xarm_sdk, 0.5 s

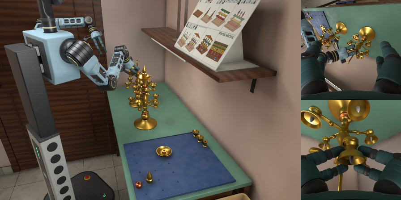R 581 10 251, 49 8 -87, -16 99 0, 20, tips 19 -18 109, 19 19 110, -19 13 107, -19 -13 107. L 460 201 420, -2 -59 -81, 56 66 -50, 112, tips 19 66 131, 19 -66 131, -19 -66 131, -19 66 131. Base. Camera -369 -1130 782, 63 63 -45, 71 -71 -1
right.set_servo_cartesian([580.5, 9.8, 251.2, -179.8, 29.8, -170.6])
right.set_gripper_position(156)
right.move_thumb(18.6, -17.8, 108.9)
right.move_index(18.6, 18.9, 109.5)
right.move_middle(-18.6, 12.8, 106.5)
right.move_ring(-18.6, -12.8, 106.5)
left.set_servo_cartesian([460.1, 201.2, 420.1, -148.4, 18.7, 151.1])
left.set_gripper_position(850)
left.move_thumb(18.6, 66.1, 131.0)
left.move_index(18.6, -66.1, 131.0)
left.move_middle(-18.6, -66.1, 131.0)
left.move_ring(-18.6, 66.1, 131.0)
base.move(0.0, 0.0, 0.0)

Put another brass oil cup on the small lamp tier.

right.set_servo_cartesian([543.5, 2.7, 267.6, -179.9, 30.2, -172.2])
right.set_gripper_position(296)
right.move_thumb(18.6, -28.0, 111.5)
right.move_index(18.6, 27.9, 112.5)
right.move_middle(-18.6, 26.8, 111.5)
right.move_ring(-18.6, -26.8, 111.5)
left.set_servo_cartesian([460.3, 201.0, 420.2, -148.4, 18.6, 151.1])
base.move(-0.1, -0.1, 0.0)
